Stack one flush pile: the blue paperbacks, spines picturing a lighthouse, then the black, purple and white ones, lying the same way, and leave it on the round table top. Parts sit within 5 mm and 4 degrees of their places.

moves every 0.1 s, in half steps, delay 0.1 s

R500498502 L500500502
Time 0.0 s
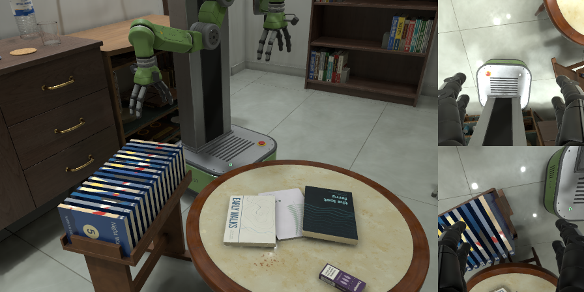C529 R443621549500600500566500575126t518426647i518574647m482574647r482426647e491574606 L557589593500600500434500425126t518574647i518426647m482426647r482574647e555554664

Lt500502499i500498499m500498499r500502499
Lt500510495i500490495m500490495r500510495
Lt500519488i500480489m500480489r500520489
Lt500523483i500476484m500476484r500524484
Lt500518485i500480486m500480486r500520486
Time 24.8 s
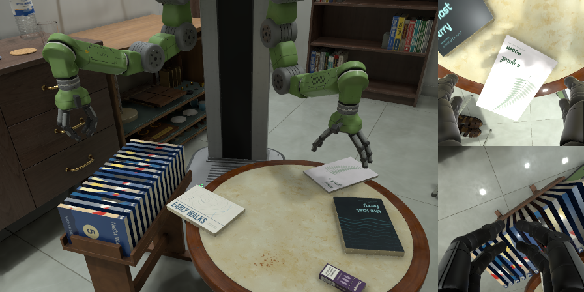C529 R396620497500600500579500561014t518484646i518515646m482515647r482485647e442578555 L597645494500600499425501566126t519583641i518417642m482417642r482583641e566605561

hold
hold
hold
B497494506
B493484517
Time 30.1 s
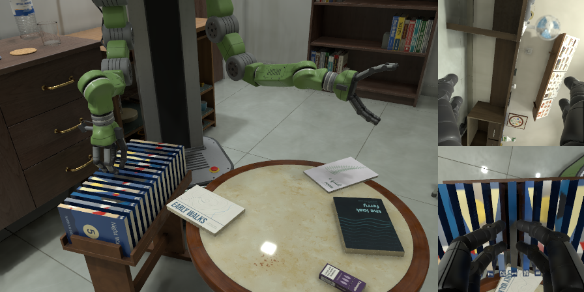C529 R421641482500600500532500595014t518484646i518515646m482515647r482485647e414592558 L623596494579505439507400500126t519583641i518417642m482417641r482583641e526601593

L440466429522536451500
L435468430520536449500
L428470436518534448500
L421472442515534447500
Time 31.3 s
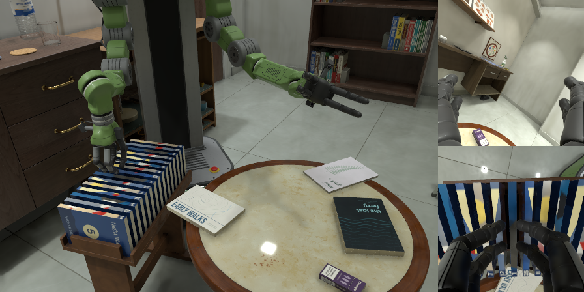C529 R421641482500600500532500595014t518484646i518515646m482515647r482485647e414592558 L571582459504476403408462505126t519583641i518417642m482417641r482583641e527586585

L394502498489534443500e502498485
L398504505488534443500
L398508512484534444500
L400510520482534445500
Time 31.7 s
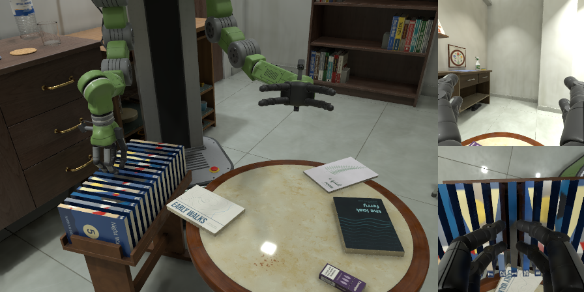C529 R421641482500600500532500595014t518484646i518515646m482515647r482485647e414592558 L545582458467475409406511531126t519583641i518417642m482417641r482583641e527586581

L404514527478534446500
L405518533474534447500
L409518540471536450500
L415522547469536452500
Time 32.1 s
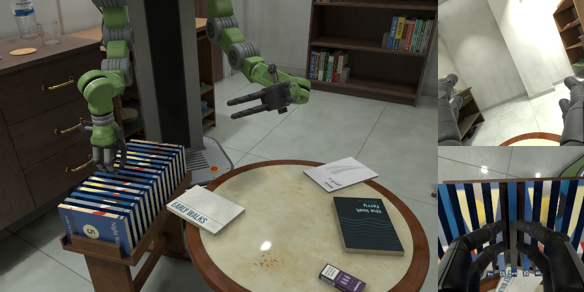C529 R421641482500600500532500595014t518484646i518515646m482515647r482485647e414592558 L525586463441480422424548545126t519583641i518417642m482417641r482583641e527587580

L422526551467538453500
L426528556464538456500
L433530561462540458500
L440534563461540460500
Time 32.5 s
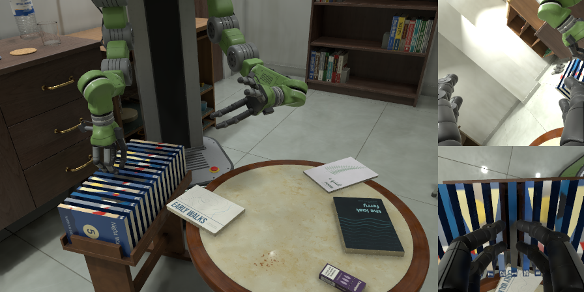C529 R421641482500600500532500595014t518484646i518515646m482515647r482485647e414592558 L507592474417488445459580544126t519583641i518417642m482417641r482583641e526588578

L448534565458542465500
L454538570457542468500
L462538570457544470500e498490484
L469540572456544472500e496490485
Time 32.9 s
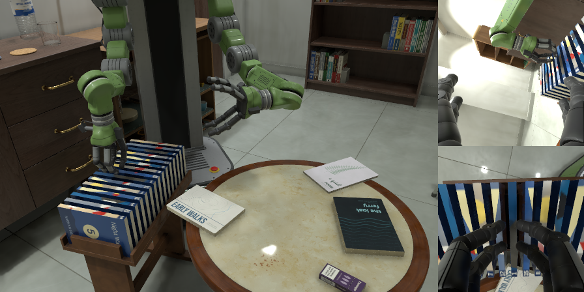C529 R421641482500600500532500595014t518484646i518515646m482515647r482485647e414592558 L494601491403502477498598519126t519583641i518417642m482417641r482583641e524589576

L477540570454544475500
L484540566457544478500
L492534556463540483500
L497526544470534487500
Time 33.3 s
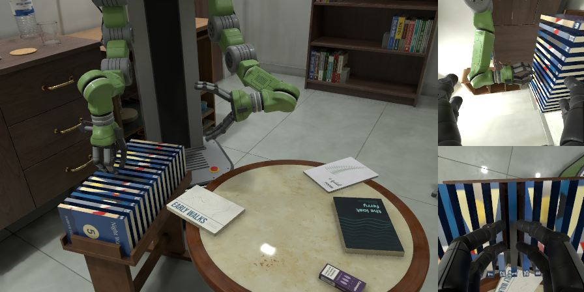C529 R421641482500600500532500595014t518484646i518515646m482515647r482485647e414592558 L490610506402517505516597484126t519583641i518417642m482417641r482583641e523588574

L498514525482520492500
L499504511495508497500
hold
hold
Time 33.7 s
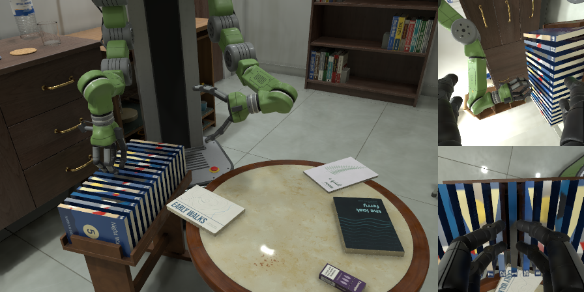C529 R421641482500600500532500595014t518484646i518515646m482515647r482485647e414592558 L489614511404522514518594471126t519583641i518417642m482417641r482583641e523586574

hold
hold
hold
R502498500 L501498504
hold
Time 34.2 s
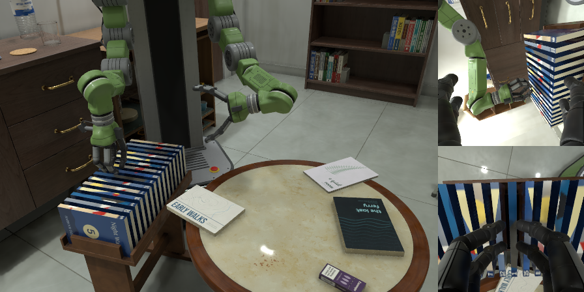C529 R421641482500600500532500595014t518484646i518515646m482515647r482485647e414592558 L489613511404523515518594471126t519583641i518417642m482417641r482583641e523586573

R500498502 L500498502
hold
hold
R501518504
R501536506
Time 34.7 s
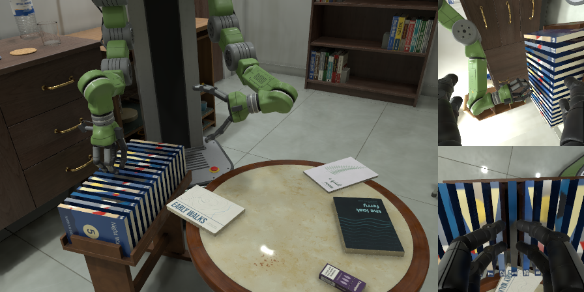C529 R421642482500600500532500595014t518484646i518515646m482515647r482485647e414591558 L489613511404523515518594471126t519583641i518417642m482417641r482583641e523586573

R501538506
R501530504498500500500
R501522504
R501514504t500502500i500498500m500497500r500502500
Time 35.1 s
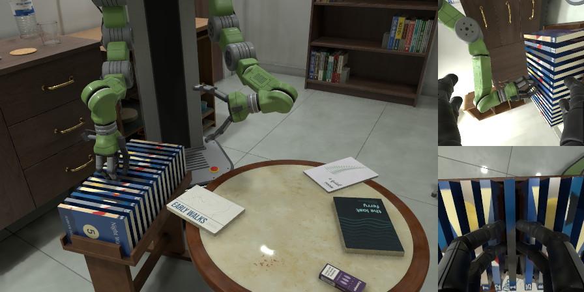C529 R421649483500600499532500595014t518485646i518515646m482515646r482487646e415595560 L489613511404523515518594471126t519583641i518417642m482417641r482583641e523586573

R501512504t500504500i500501500m500501500r500498500
Rt500504500i500502501m500501500r500498501
Rt500501500i500500501m500499500r500500501
Rt500511494i500481492m500480491r500517493
Rt500523487i500465480m500464479r500532482
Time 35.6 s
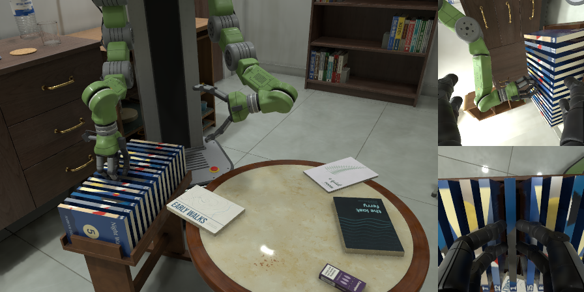C529 R421650483500600499532501595011t518487647i518514646m482514646r482488645e415595560 L489613511404523515518594471126t519583641i518417642m482417641r482583641e523586573

R499508504t500531480i500457468m500455468r500542470
R499492504t500530481i500458469m500457469e500504500 Le501490498
R499472504i500459470
R500454500
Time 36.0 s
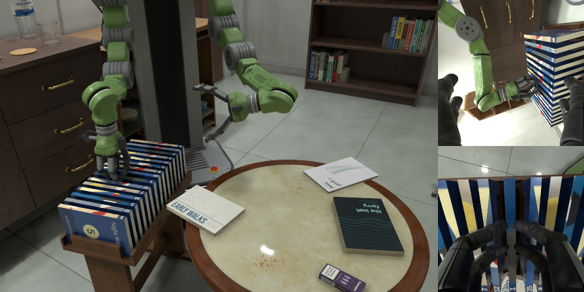C529 R422650483500600500532500595007t518489645i518512645m482512645r482489645e415595560 L489613511404522515518594472126t519583641i518417642m482417641r482583641e523585573

R500444502t500529482r500541471e500490494 Le501490498
R500434502
R500424500
R500412500e501480487 Le501490496
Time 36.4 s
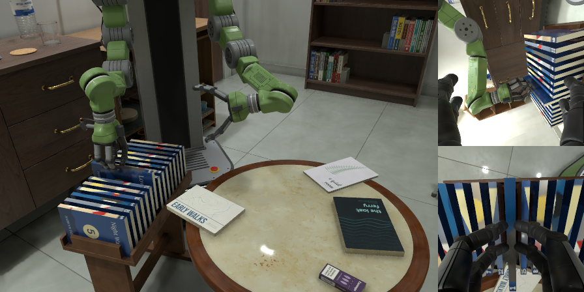C529 R421636483500600499532501595007t518489645i518512645m482512645r482489645e415591558 L489613511404523515518594471126t519583641i518417642m482417641r482583641e523584573

R500400502
R502390500500494500500
R505390505499486502500
R524412514495468503500 L500498502
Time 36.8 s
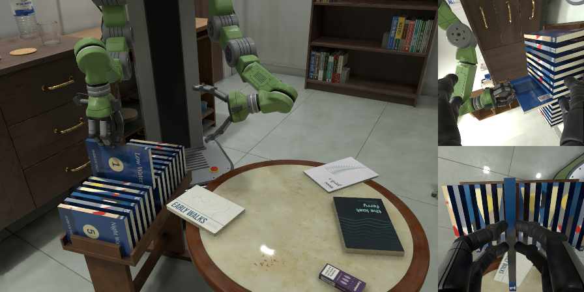C529 R422618483500600499530501595007t518489645i518512645m482512645r482489645e415583556 L489613511404522515518594472126t519583641i518417642m482417641r482583641e523582573

R543442522490452502500
R554468525488444503500
R556480527489442505500
R554486527489442505500
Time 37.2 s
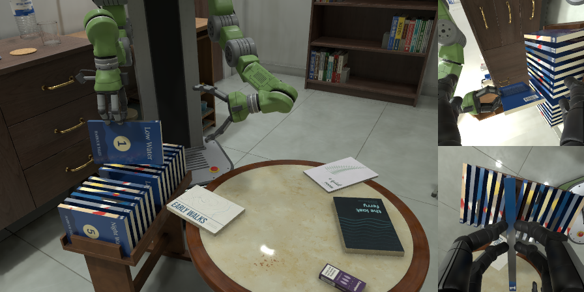C529 R431604488499600490493510599007t518489645i518512645m482512645r482489645e418575563 L489613511404522515518594472126t519583641i518417642m482417641r482583641e523582573

R554488525488444503500
R552488524488444503500
R550486524488442503500
R550486526488442503500 L500500500498500500500
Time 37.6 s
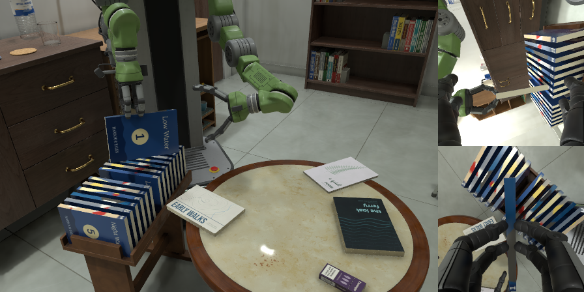C529 R442602492501598482456516588007t518489645i518512645m482512645r482489645e419577567 L489613511404522515518594471126t519583641i518417642m482417641r482583641e523582573

R550488526488444503500
R550488526488444503500e504516515
R552488526488444503500e503514514 L500498502
R556486525488444503500
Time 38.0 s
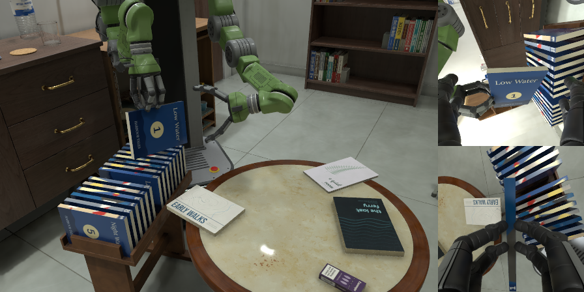C529 R455599498508596474419522555007t518489645i518512645m482512645r482489645e420579573 L489614511404522515517594471126t519583641i518417642m482417641r482583641e523583573

R556484527488446503500
R552488526490454502500
R543490522492466502500
R526492514496482499500
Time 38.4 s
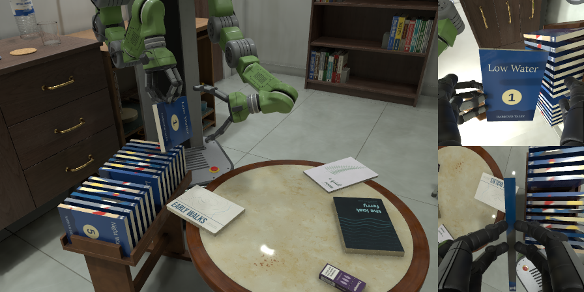C529 R465597503515595471405522523007t518489645i518512645m482512645r482489645e421579575 L490613511404522514517594471126t519583641i518417642m482417641r482583641e523583573

R508496506500494498500
hold
hold
Rt500528483i500460472m500459472r500539473e500502498 L478504504499500502500e492490502
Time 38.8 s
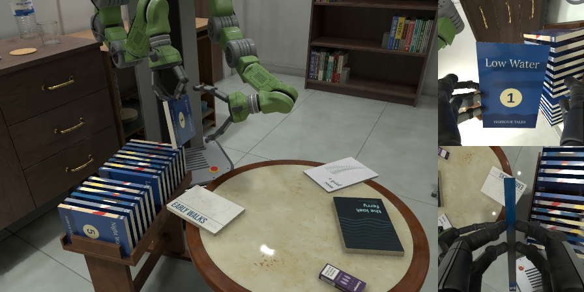C529 R469596504517594471404522514007t518489645i518512645m482512645r482489645e421579575 L490613511404522514517594471126t519583641i518417642m482417641r482583641e523583573

Rt500526485i500462475m500462475r500537476 L456510507
Rt500524486i500464477m500463477r500535477 L449514509499500502500
Rt500523487i500465478m500465478r500534479 L451514509499500504500
Rt500522488i500466479m500466479r500533480 L460508506
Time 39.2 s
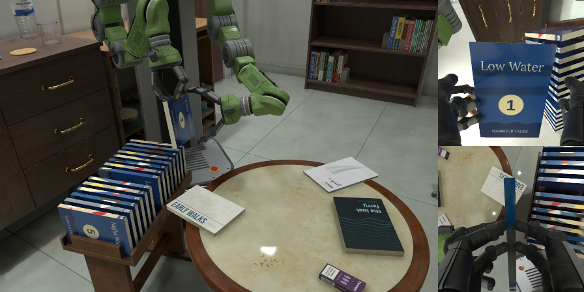C529 R469596504517594471404522514007t518489645i518512645m482512645r482489645e421580575 L482616512403521515516594470126t519583641i518417642m482417641r482583641e520584574

Ri500467480m500466480 L472504505t500496502i500505503m500502502r500497502
Rm500467480r500532481 L485502504t500491505i500510505m500508505r500492505
Rt500521489 Lt500488505i500514504m500512505r500488505
Lt500490503i500512503m500514504r500487504
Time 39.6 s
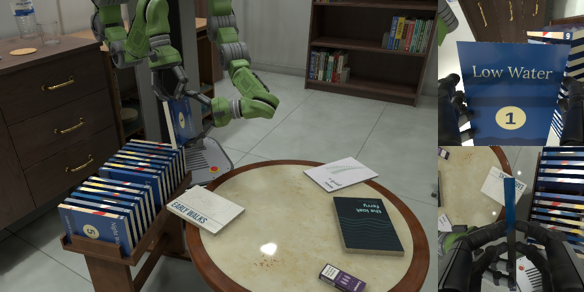C529 R469596504518594471404522514007t518489645i518512645m482512646r482489645e421580575 L476617513403519515514594470126t519578645i518423645m482421644r482579644e517587576

Lt500499500i500506503m500507503r500494503
Ri500468481m500468481 Lt500489503i500522507m500522506r500479506
Lt500478506i500539508m500538508r500462508
Lt500474506i500543506m500542506r500457507
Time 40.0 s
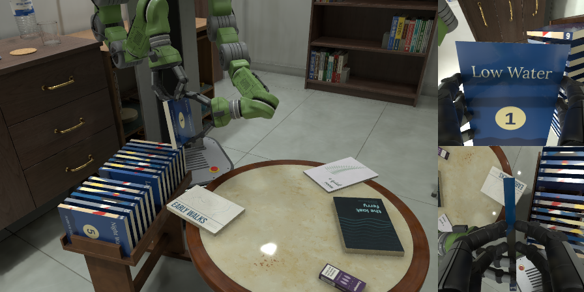C529 R469596504517594471404522514007t518488645i518512645m482512646r482489645e421580575 L476617513403520514514594470126t519576645i518426646m482425646r482577645e517587576

Rt500516492i500475487m500475487r500524487 Lt500474506m500541506
Rt500506498i500491497m500491497r500509497
Rt500499500i500501500m500501500r500499500
Rt500499500i500501500m500501500
Rt500499499i500501499m500501499r500499499 L500498502
Rt500499499i500501499m500501499r500499499
Rr500499500
Rt500499500i500501500m500501500r500499500 L500498502498500500500
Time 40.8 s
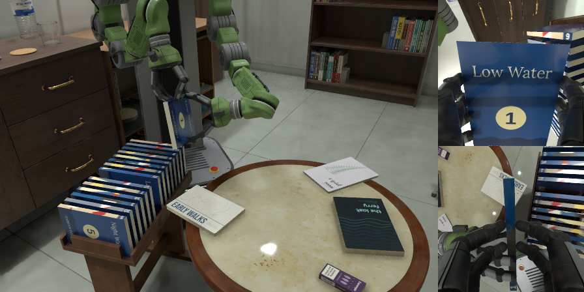C529 R469596504518594471404522514013t518485645i518515645m482515645r482486645e421580575 L476617513403520515514594470126t519576645i518427646m482427646r482576645e517587576

R499496502
R494474510t500499501i500501501m500501501r500499501
R488456518500502500500m500500501e503488497 L502498500
R479474522502508500500t500504499i500495499m500494498r500505499e495498505 L514506497500500498500
R469506524504518499500t500500501i500500501m500499501r500500501 L529514493499500494500
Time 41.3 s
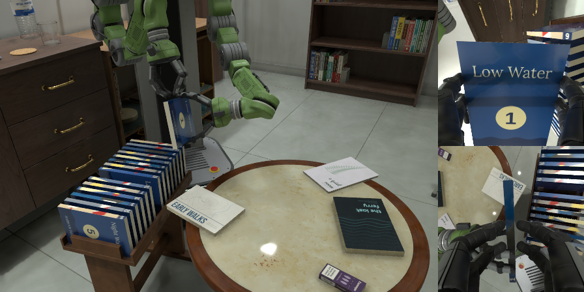C529 R467590507518594471404523516016t518484646i518516646m482516646r482485646e421578576 L476618513403520515515594470126t519576645i518427646m482427646r482576645e518587576

R462532522508532498500t500506498i500492497m500491497r500508497 L546520488496502485500
R462546520510544498500t500498501i500502501m500503501r500497501 L559528487493502473500
R464550520512550497500 L566532483491502465500
R466548519512552497500e483512523 L570534482490504459500
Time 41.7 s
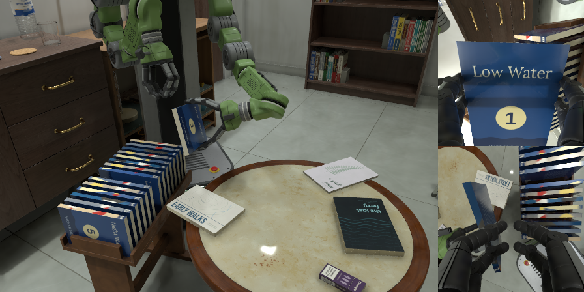C529 R460596510513595472410523537007t518488645i518511645m482510645r482489645e417582580 L486623510406531515525591467126t519576645i518427646m482427646r482576645e521585572

R468546519512552497500e483504523 L570532482489504455500t500473506i500540506m500539506r500457507e510494489
R468544519512552497500 L568532483488504454500
R467544517512552497500e490506517 L566530483488506452500e503498495
R469544514512552497500 L564530484488506452500
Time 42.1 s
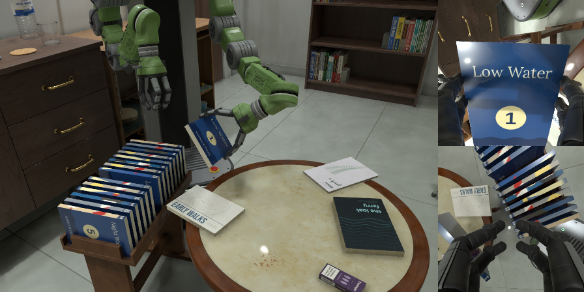C529 R452607514505597477433521571014t518485647i518515646m482515646r482485646e414585585 L501631506421560514551576460126t519576645i518427646m482427646r482576645e524584569

R469542516512552497500 L561532482488504452500
R469542516511552495500e493510512 L561532482488504452500e494508501
R467544517511552495500 L562532484488504452500
R467544517512552497500 L562532484488504454500
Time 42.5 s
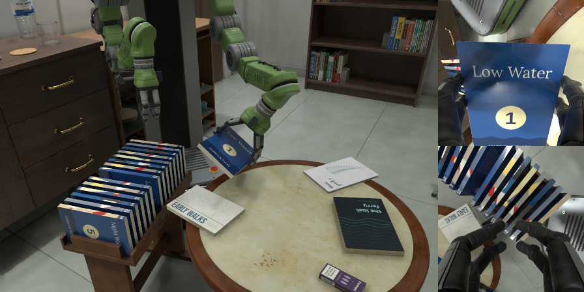C529 R445617518501599485467515593014t518485647i518515646m482516646r482485646e412587589 L517640502448584511572551453126t519576645i518427646m482427646r482576645e524585568

R467546517512552497500 L566536483488504454500
R467550517512550497500 L567540481486504454500
R469556514512550497500 L566544483487504458500
R474560513512546497500 L562544484490504461500
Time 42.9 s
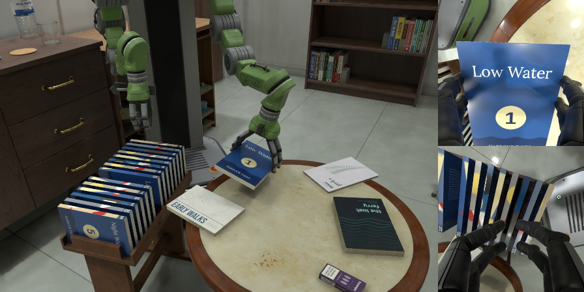C529 R437629522499600495510505599014t518485647i518515646m482516646r482485646e410593593 L534650497483598504583517447126t519576645i518427646m482427646r482576645e522590569

R482558509508532498500e499522511 L548546488493504473500e494508501
R489552507504518499500 L531540492494502485500
R495532505500508500500 L516524498
hold
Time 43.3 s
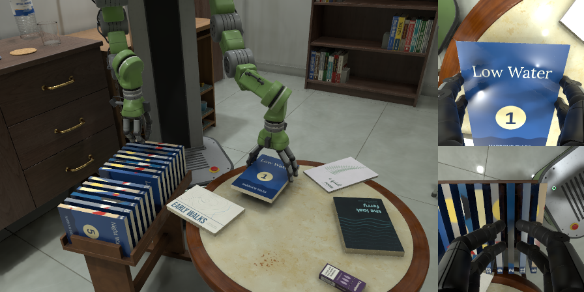C529 R434640523500600500531500595014t518485647i518515646m482516646r482484646e410597594 L544659495499600501583502445126t519576645i518427646m482427646r482576645e522591568

L498498500498500499500
R499500502500500500500
R500502500 L500500500
R502518500 L498510500
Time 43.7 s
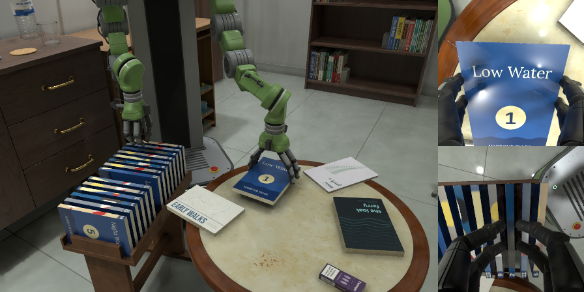C529 R434642524500600500532500595014t518485647i518515646m482516646r482484646e410598595 L544660495500600500583500445126t519576645i518427646m482427646r482576645e521591568

R506534499 L496522501t500472506m500538506
R506536499 L497524503
R504532499 L499522502
R504522499 L499514502
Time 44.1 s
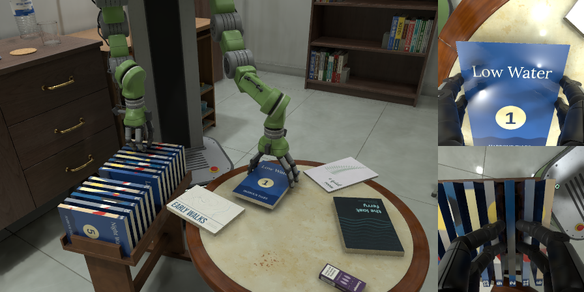C529 R435649523500600500532500595014t518485647i518515646m482515646r482485646e410601594 L544665495500600500583500445126t519576645i518427646m482427646r482575645e521592568

R502516501t500503500i500498500m500498500r500501500 L499508502t500479505i500530506m500529506r500468507
Rt500505500i500501501m500502501r500497501 L498502500t500493502i500510503m500509503r500489503
Rm500502501 Lt500501500i500499500m500499500r500501500
Rt500504498i500495498m500495498r500504499 Lt500501500m500499500r500501500
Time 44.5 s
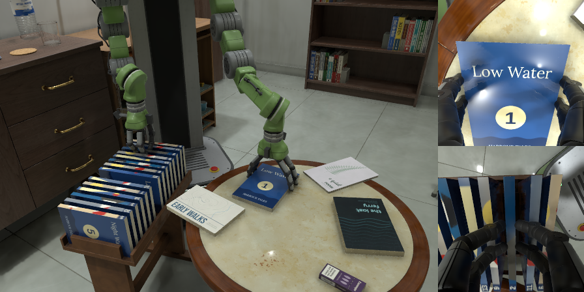C529 R435650523500600499532501595011t518486647i518513646m482514646r482487645e410601594 L544667495500600500583500445126t519576645i518426646m482426646r482576645e521592568

Rt500513494i500481492m500481492r500517493 Lt500502500i500499500m500499500r500502500
Rt500521488i500470484m500470484r500528485 Lt500502500i500499500m500499500r500501500
Rt500523487i500468482m500469482r500530483 Lt500505498i500496498m500496498r500504498
Ri500469482 Lt500506496i500492495m500493495r500506496
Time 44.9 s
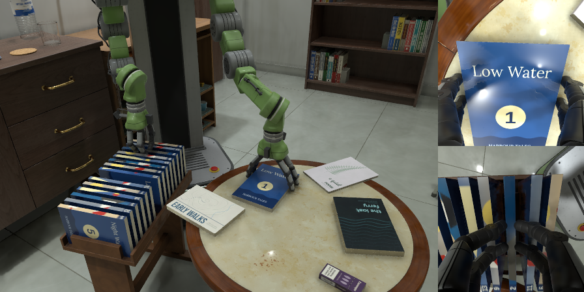C529 R435650523500600499532501595008t518488646i518512645m482512645r482488644e410601594 L544667495500600500583500445126t519579644i518424645m482423645r482579644e521592568

Rm500470483 Lt500504497i500494496m500494496r500504497
Lt500501498
Lt500499500
hold
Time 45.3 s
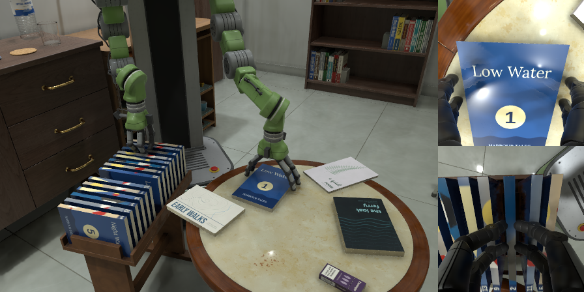C529 R435650523500600499532501595007t518488646i518512645m482512645r482489644e410601594 L544667495500600500583500445126t519583641i518417641m482417641r482583641e521592568

R499508504 L500498500
R499494504 L500486500
R499478502 L500472502
R500460502 L499460502500500506500
R500450502 L499454502503498512500
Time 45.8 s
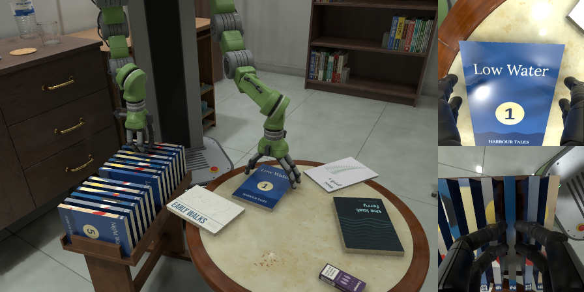C529 R435647523500600500532500595007t518489646i518512645m482512645r482489644e410600594 L544663495500600500583500445126t519583641i518417641m482417641r482583641e522592569

R500440502 L497450503504498517500e515488488
R504432499 L493448504505498521500e519486485
R527436491 L489446505506498523500e520482482
R555448482 L487446505506498525500e520472482
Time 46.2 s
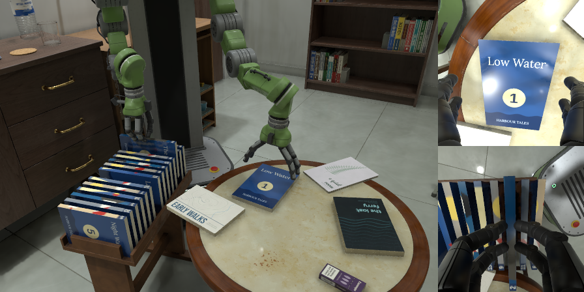C529 R435636523500600500532500595007t518489646i518512645m482512645r482489644e411596593 L542653495488599502584511446126t519583641i518417641m482417641r482583641e524590567

R583466470e525458444 L481452507507498527500e514482488
R604480463 L479454507507498527500
R614488462 L475458508509498527500
R616488462t500521489r500530483 L471460509509498527500
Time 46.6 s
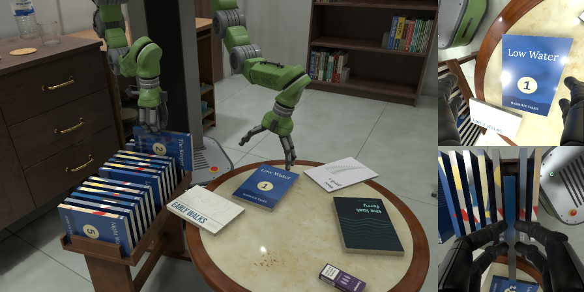C529 R452628517499600500532500595007t518489646i518512645m482512645r482489644e416588581 L538642497470595505581528448126t519583641i518417641m482417641r482583641e528586565

R616486462 L468464512507496529500
R616484462 L464466513507496529500
R608480462497494497500 L462470514507498529500
R590474465495484497500 L462474514507498529500
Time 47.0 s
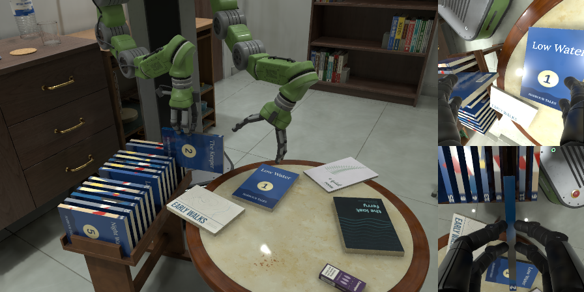C529 R481626507498600501531500595007t518488646i518512645m482512645r482489644e436584562 L530634499449586510573549452126t519583641i518417641m482417641r482583641e530581564

R544466478491466498500 L460476514507498529500
R497460495487450499500 L458478515507498527500
R472460503486444502500 L456478515507498527500
R470464504486444503500 L456478515507496527500
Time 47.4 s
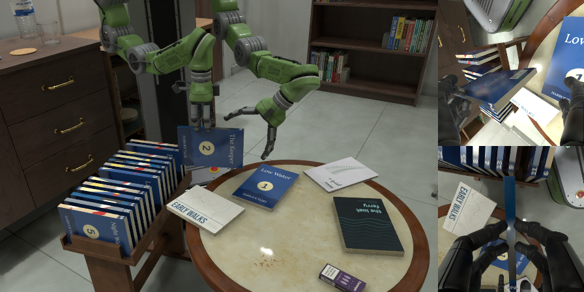C529 R488619504499600494503506600007t518488646i518512645m482512645r482489644e438580562 L521628502433573512562565456126t519583641i518417641m482417641r482583641e531578564

R473468501486444503500 L456480515507496527500
R473470501486444503500 L456482515507498529500
R474470503489444505500 L456480513507498529500
R474470505489444505500 L456478513507498527500
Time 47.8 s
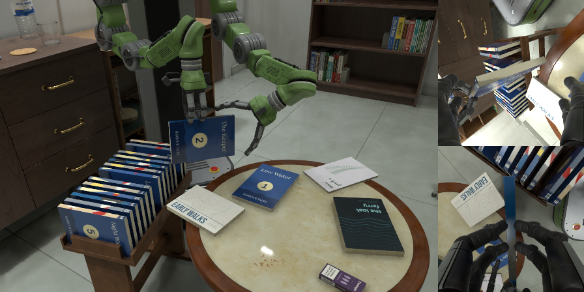C529 R483613504501599484466515593007t518488646i518512645m482512645r482489644e433579566 L512625504420559514550577461126t519583641i518417641m482417641r482583641e530577565

R474470503486444503500 L455480516506498525500
R474470503486444503500 L455478516506496525500
R474468503487444505500 L455480516506496523500
R472468503489444505500e481508513 L455480516506498523500
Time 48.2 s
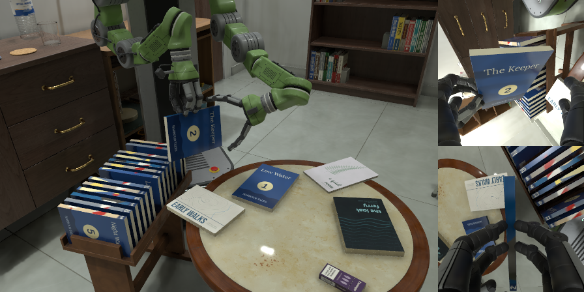C529 R478606504506597476430521568007t518488646i518512645m482512645r482489644e427578571 L502620507410542515535587466126t519583641i518417641m482417641r482583641e528576567

R470466504488444503500e482514511 L458480515503498520500
R470466504488446503500e482508511 L464484513504498515500
R474468503491456504500e485500508 L470486510503500514500
R478474502493466504500e490500502 L473488509503500512500
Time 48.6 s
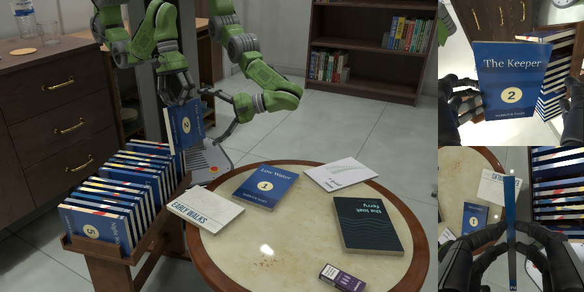C529 R472599504515595472408524531007t518488646i518512645m482512645r482489644e423580574 L493615510405528514523593470126t519583641i518417641m482417641r482583641e525578570

R486484502496480501500 L485494506
hold
hold
L500498502
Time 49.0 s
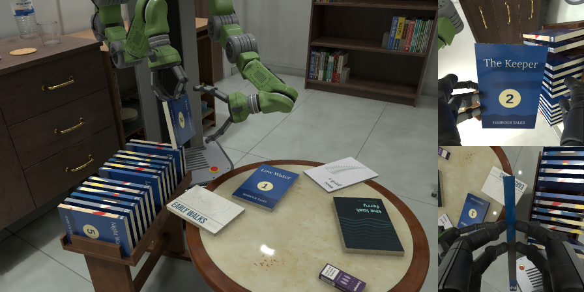C529 R469596504518594471404523514007t518488646i518512645m482512645r482489644e421580575 L490614511404523515518594471126t519583641i518417641m482417641r482583641e524578571

L497498503
L477504506499500502500e489506507
L454510508e481518513
L449512509499498502500e475524517
